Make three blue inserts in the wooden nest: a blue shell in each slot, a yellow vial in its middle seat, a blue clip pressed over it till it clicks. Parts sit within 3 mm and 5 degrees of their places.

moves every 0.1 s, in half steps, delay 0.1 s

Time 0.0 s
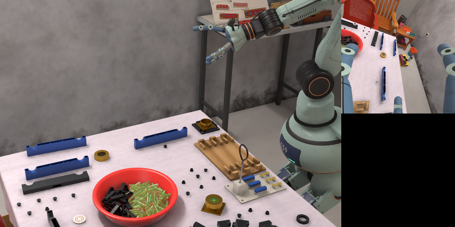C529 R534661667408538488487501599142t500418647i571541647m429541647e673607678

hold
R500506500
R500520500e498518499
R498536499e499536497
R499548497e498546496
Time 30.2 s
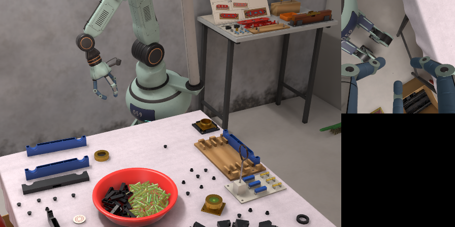C529 R439741738541591490462507408051t500466647i528517646m471517646e465624781

hold
hold
hold
hold
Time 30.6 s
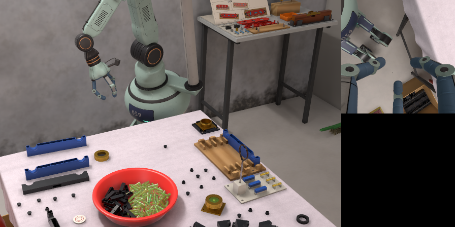C529 R439741738541591490462507408051t500466647i528517646m471517646e464624781

R496488486503508502500t500493500i507504500m494504500
R490478469507518504500
R481482442511532509500
R472494417515544511500
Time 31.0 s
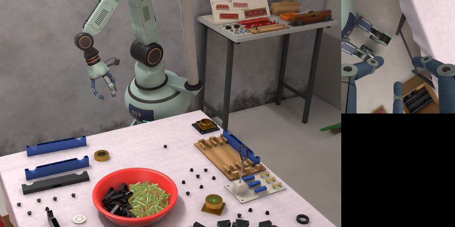C529 R438739735539591490456509411061t500461647i533519646m467519647e465624781

R471500404515552514500
R468500400515556514500m499500500
R468500400511558513500
R467500397508558514500
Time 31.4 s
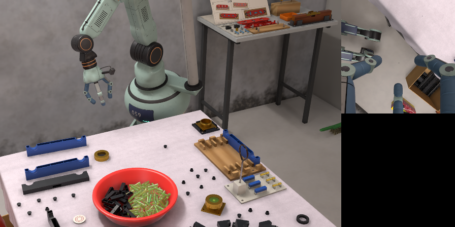C529 R431738715526596489426513434066t500459647i535521646m465520647e460626775

R466500396508560514500
R466500399505560515500
R466500396503560515500
R467500397499560513500
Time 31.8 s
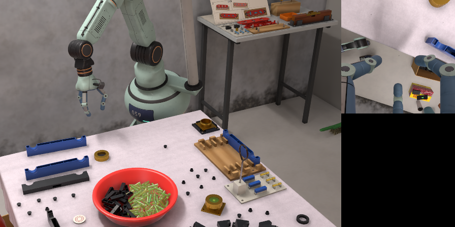C529 R424738693511599488404507472066t500459647i535521646m465520647e455631765

R466500399497560512500
R467500402496560514500
R468502400495558513500
R468504400490558513500
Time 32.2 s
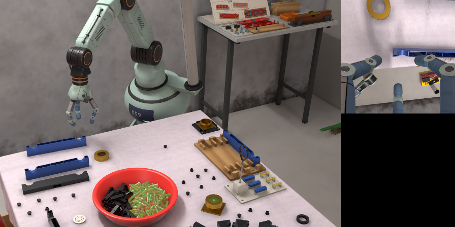C529 R416738671496599486401498517066t500459647i535521646m465520647e451639751

R466508399487560513500
R467510402487560513500
R467514402486558512500
R467520406483558513500
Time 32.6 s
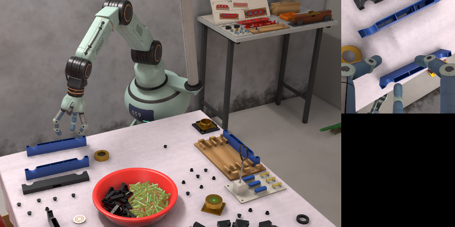C529 R409739649481597485419493557066t500459647i535521646m464520647e449651737

R470526413481554512500
R474530422480550511500
R479532441482540510500
R486530461488528509500
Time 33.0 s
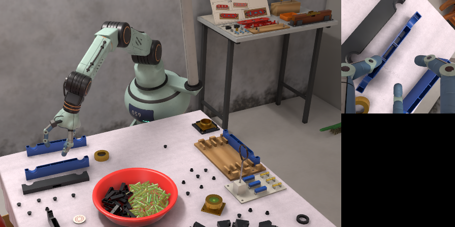C529 R403744630467593484449497586066t500459647i535521646m464520647e449670722

R493518480492514505500
hold
R497500501
hold
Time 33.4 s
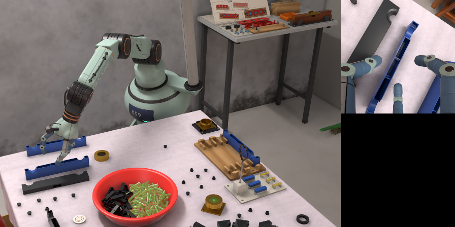C529 R401748625461591483461500592066t500459647i535521646m464520647e449677718

R500504500t500506500i495497500m505497500
R503516502t500512500i490494500m510494500
R505530503t500513500i490494500m510494500
R503538502t500513500i490494500m511494500
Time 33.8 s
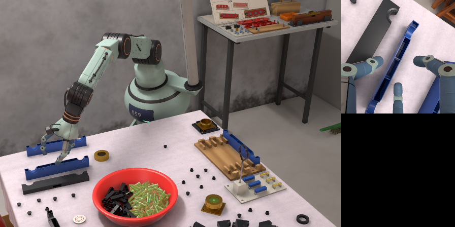C529 R401749625461591483460500592057t500464647i532518647m468518647e449677718

R502540501t500513500i490494500m511494500
R502534501t500512500i490494500m511494500
R500522500t500506500i491494500m507496500
R500512500t500501500i495497500m501500500
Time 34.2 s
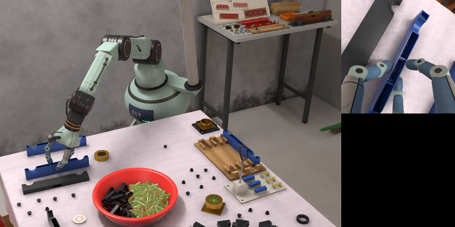C529 R402757625461591483460500592027t500480647i520512647m481511647e449679717

Rt500503498i499499499m501498499
Rt500508497i496497497m505496497
Rt500511496i493494496m509493496
hold
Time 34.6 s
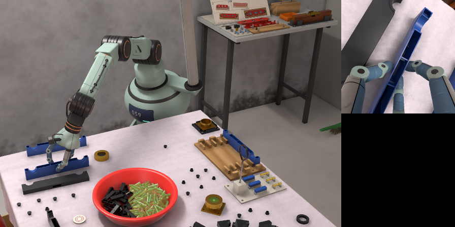C529 R402759625461591483460500592022t500482647i516511646m484511646e449680717

Ri493493496
R502496501m505493496
R506478506501496498500i495493497m504492497
R515456514504492498500
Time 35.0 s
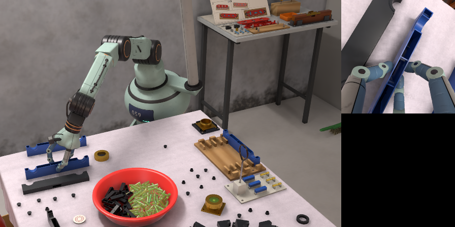C529 R402758626461591483460500592019t500482647i514510646m487510646e449679717

R542442527505482496500
R570438539508472495500i494495497m506494497
R593444543508466495500
R608458541509464493500
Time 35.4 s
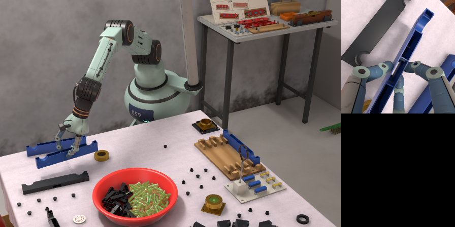C529 R413746632467592481446498584019t500482647i514510646m487510646e452665724

R616472536507464492500
R622480530506464494500
R625488525506464494500
R627494521506464494500
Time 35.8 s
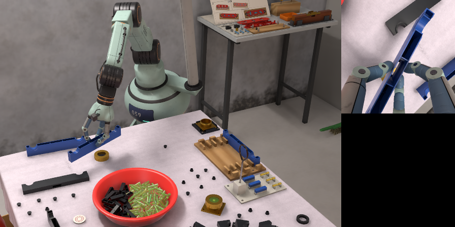C529 R438740639476594477425497566018t500482647i513510645m487510646e460650734

R625498520503466495500
R625500520503466495500i496494497
R626500518501466494500
R624500517500464496500
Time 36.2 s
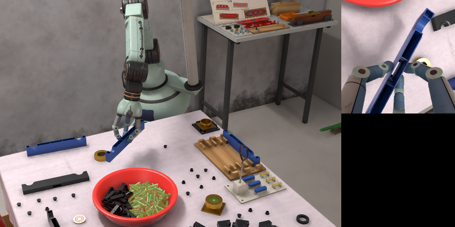C529 R466740644485595474411498545018t500482647i513510645m487510646e468644739

R622500518500466496500
R622500518500466496500
R624500517498466496500
R626500518498466496500
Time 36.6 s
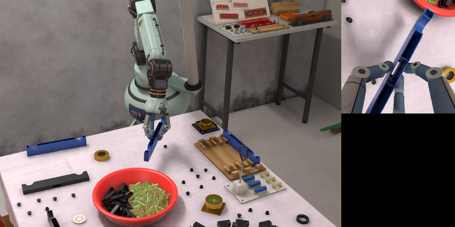C529 R493740648494595471402500520018t500482647i513510645m487510646e475642741

R622500518497466498500
R623502519495466497500
R621506515495466497500
R618508512495466497500
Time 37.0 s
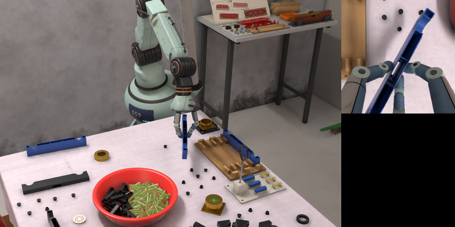C529 R520740652503594467400502495018t500482647i513510645m487510646e482641742

R611514505492468498500
R608518501492468498500
R603524495492468498500
R592532489491470499500
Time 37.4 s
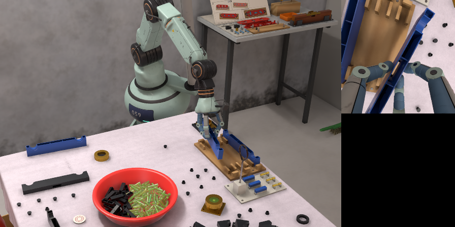C529 R545743653512593464404502471018t500482647i513510645m487510646e492645740

R570534483493476500500
R548528482494484499500
R523516488497490498500
R506506497
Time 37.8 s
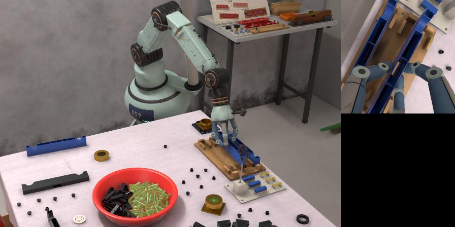C529 R559750650518591462410500456018t500482647i513510645m487510646e500652735

hold
hold
R499502502503498495500
R501504503505496491500
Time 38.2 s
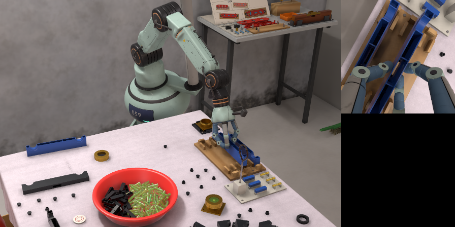C529 R559750650519591463411500455018t500482647i513510645m487510646e500652734

R501508503505496491500
R501512503504498493500
R501514503503498495500
R501516503
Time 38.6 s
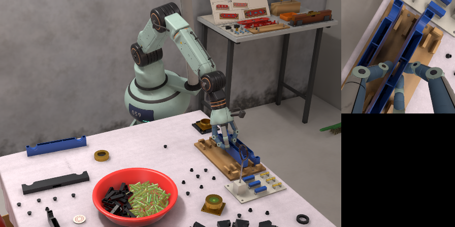C529 R559752651525591466412507453018t500482647i513510645m487510646e499653733

R500520500
R500522500
R500516500
hold
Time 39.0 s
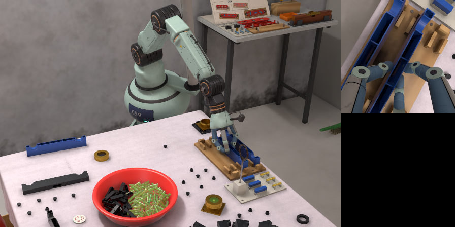C529 R559756651526591467412508453018t500482647i513510645m487510646e499654732

hold
Rt500505498i498497499m503497499
Rt500500501i499500500m500500501
Rt500498500i502501500m498501500
Rt500496500i504502500m496502500
Rt500489499i511505501m489505500
Rt500477498i522510501m477510500
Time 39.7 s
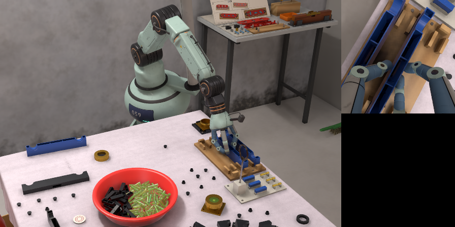C529 R559756651526591467412508453023t500478648i515512645m486512646e499654732

Rt500481499i519508501m481509501
Rt500489499m487506500
Rt500495500m492503501
R502502501t500496500m492503501
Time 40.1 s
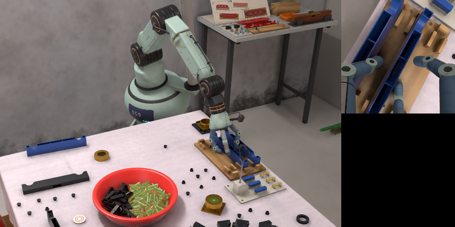C529 R559756650526591467412508453060t500461646i534520646m470519646e499654732

Rt500495500m492503501
Rm491503501
R499488502
R496464502499502502500t500495501m491503502
R475444504502510501500m497501501
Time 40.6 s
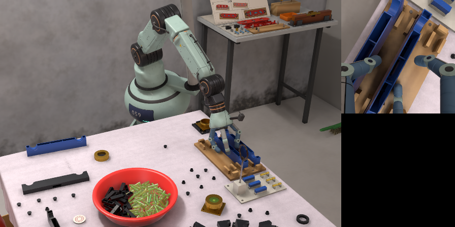C529 R559754651526591467412508453068t500458646i535520646m462521647e499654732

R439436506508522502500t500501500m502499500
R406444505512530503500t500503500m504499499
R385456507512536503500
R374472509511538504500
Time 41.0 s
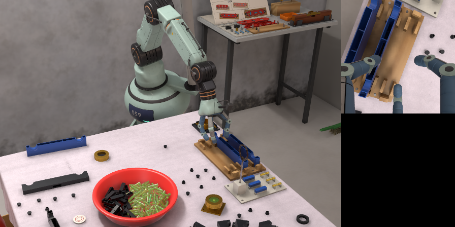C529 R544741652519593468405509469068t500458647i535520646m463521647e492647738

R371482510510538503500
R372490508509538505500
R372496508509538505500
R369498509509536505500
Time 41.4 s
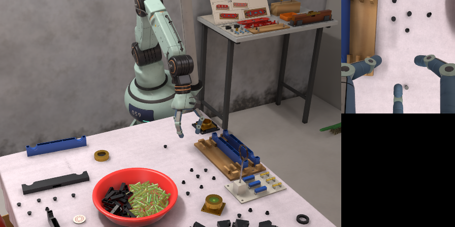C529 R516738654508595471400508498067t500459647i535520646m464521646e481640743

R369500509506536506500
R374500509505538508500
R371500510505538508500
R369500509503536506500
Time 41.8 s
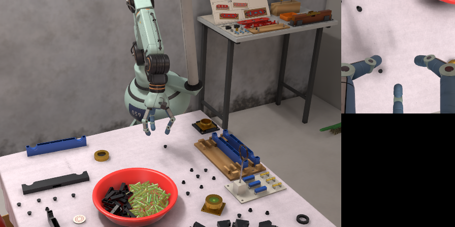C529 R488738656497597474403504525067t500459647i535520646m464521646e473638747

R368500508501538505500
R372500508500538507500
R372500508499536509500
R371500510499536509500
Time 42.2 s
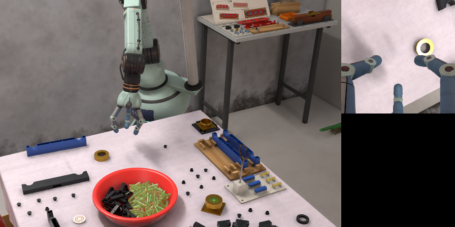C529 R459738658487597477414500551067t500459647i535520646m464521646e466637749

R372500508498538508500
R372502508497538510500
R375504508495536509500
R379508508495534509500
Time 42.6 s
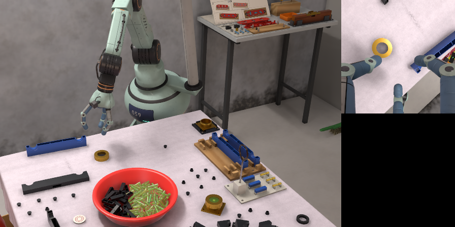C529 R431738660476595481431497573067t500459647i535520646m464521646e460639748

R384514508494534510500
R389520507494534510500
R398528507492530509500
R414534505492526509500
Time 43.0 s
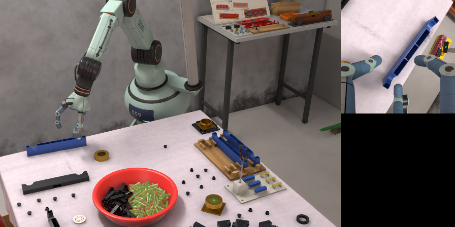C529 R406742661466593484452498588067t500459647i535520646m464521646e453643745

R436534502493522508500
R461528500495514504500
R486514501
hold
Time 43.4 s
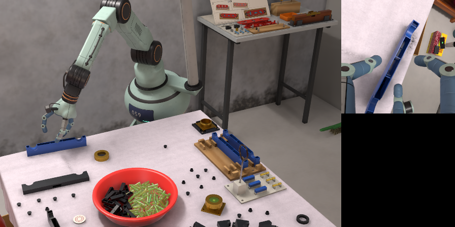C529 R393748662461591485465500594067t500459647i535520646m464521646e448648741

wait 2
R500500500
R500502500t500506500i495497500m505497500
R502514501500502500500t500512500i490494500m510494500
R504530500t500512500i490494500m510494500
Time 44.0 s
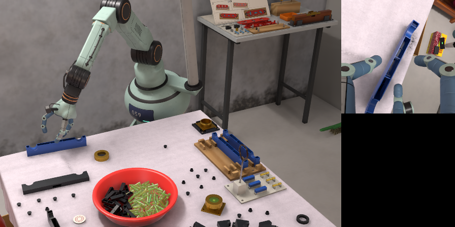C529 R393748662461591485464500593065t500460647i535520646m464521646e448648741

R504540500t500512500i490494500m510494500
R502540501t500512500i490494500m510494500
R500532500t500512500i490494500m510494500
R500522500t500506500i491495500m510494500
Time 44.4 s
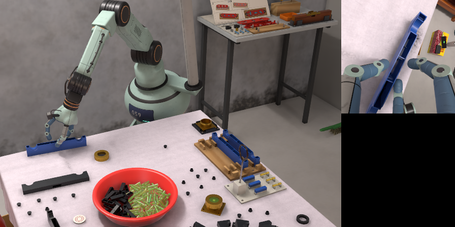C529 R394756662460591486465500594036t500476647i523513647m476514646e447651738

R500512500t500503500i495497500m504498500
Rt500500499i501500500m504497500
Rt500505498i497497498m502498498
Rt500509497i492495496m506495497
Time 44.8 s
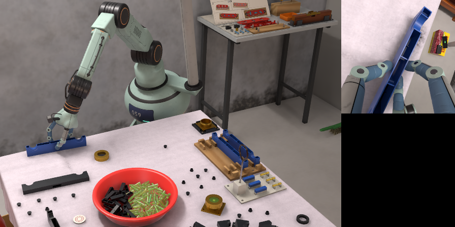C529 R394758662460591485465500594024t500480647i517510647m484510647e446652737

Rt500510496i490493495m507494496
Rm507494496
R501496498i495493496
R508476498500496500500i496493497
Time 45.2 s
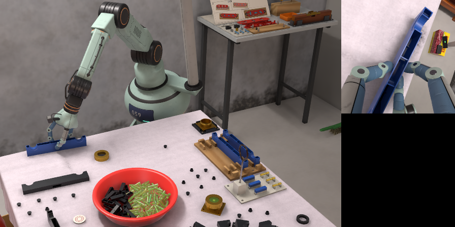C529 R394758662460591486465500594019t500481647i513510646m486510646e446652737

R522454499501490498500
R551440495505480496500m504494498
R582434490509468493500
R608446487509462493500
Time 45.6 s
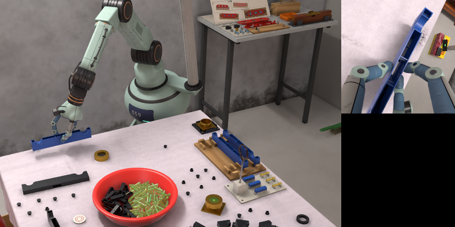C529 R402748661464592483455499589018t500481647i513509645m486510645e449647741

R622460486507460492500i497493497m503493497
R625474485507460492500
R626482486507460492500
R629492485504460493500
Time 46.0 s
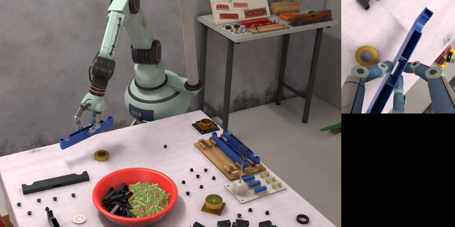C529 R428740658474594479430497572018t500481647i513509645m486509645e457640747

R630496484503460495500i498493498m502494498
R632500485503460495500i494495497m506496497
R629502485501462494500
R632502485500462493500
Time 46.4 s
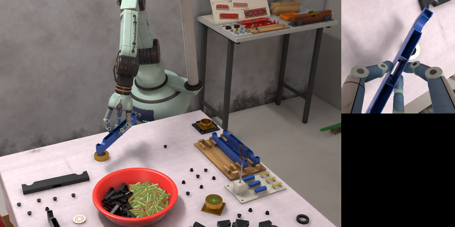C529 R457739655484595475412498548018t500481647i513509645m487509645e464638748

R628500483499462495500
R630500484498460496500
R629502485498462496500
R629502485496462495500
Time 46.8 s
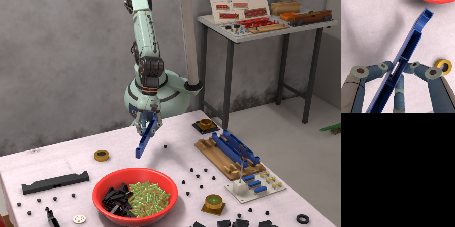C529 R485739652494595471402500521017t500481647i512509645m488510645e471639746

R627502484495462497500
R627502484494462499500
R625506485492462498500
R620510485492462498500
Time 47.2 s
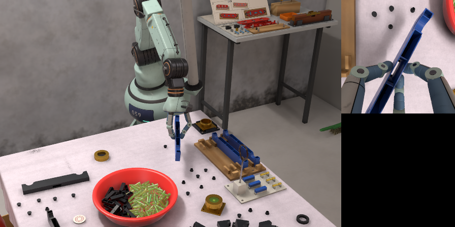C529 R513740649504594467400502493017t500481647i512509645m488510645e480641742

R615518486492464498500
R607526488492466498500
R597532490491468499500
R578534490491472499500
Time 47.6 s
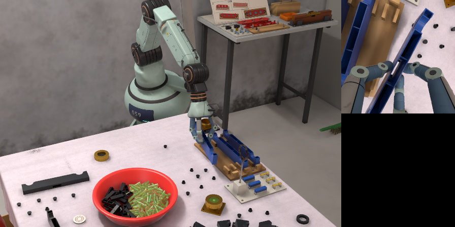C529 R538744646514592464406501467017t500481647i512509645m488510645e489647737

R551532493492480498500
R525520496
R507508500498496499500
hold
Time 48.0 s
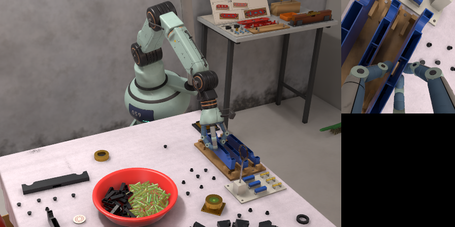C529 R548749645519591462410500456017t500481647i512509645m488510645e495651733

hold
R500502500503498495500
R500504500503496490500
R499508497503496490500
